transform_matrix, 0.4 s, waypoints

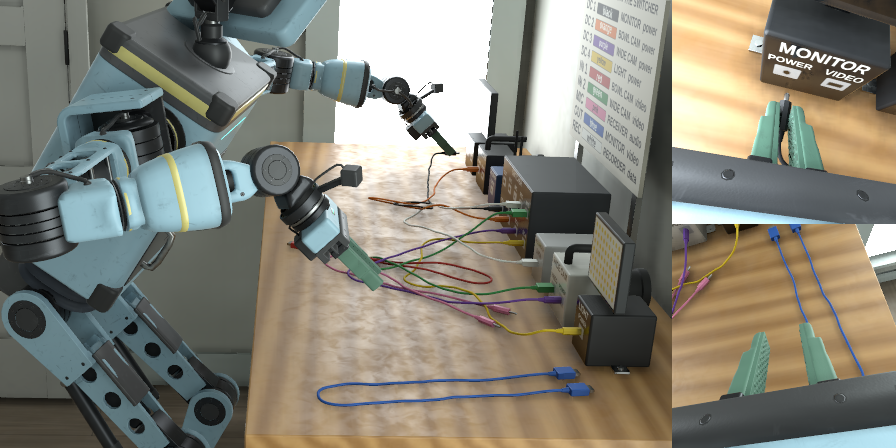R 483 -414 154, 69 14 -71, 19 -98 0, 30. L 540 730 47, 69 14 -71, 21 -98 2, 10. Base. Camera 617 -1709 679, -14 93 -33, 99 16 4
right matrix: 0.696 0.189 0.693 0.483 0.131 -0.982 0.137 -0.414 0.706 -0.004 -0.708 0.154; gripper: 0.030
left matrix: 0.688 0.213 0.694 0.540 0.165 -0.977 0.136 0.730 0.706 0.021 -0.707 0.047; gripper: 0.010
base: 0.000 0.000 0.000

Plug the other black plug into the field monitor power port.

right matrix: 0.696 0.190 0.693 0.483 0.131 -0.982 0.137 -0.413 0.706 -0.004 -0.708 0.154
left matrix: 0.687 0.213 0.694 0.543 0.163 -0.977 0.138 0.731 0.708 0.018 -0.706 0.045; gripper: 0.000
